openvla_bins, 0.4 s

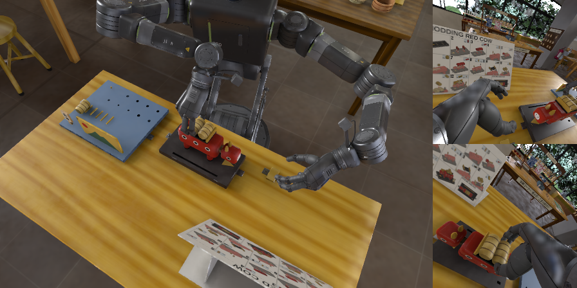R -62 -59 943, 0 54 84, -52 72 -46, 45, tips 15 14 124, 24 75 125, 6 74 125, -10 43 56, -22 41 51. L 195 71 850, -69 -1 72, 50 -73 47, 58, tips 15 -10 124, 24 -83 125, 6 -83 125, -10 -40 66, -22 -39 60. Base. Camera 900, 1 -55 -83

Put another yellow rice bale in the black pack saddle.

128 129 130 128 128 128 82 128 128 128 128 128 128 128 128 128 128 128 128 128 128 128 128 128 128 128 128 128 154 128 128 128 128 128 128 128 128 128 128 128 128 128 128 128 128 128 128
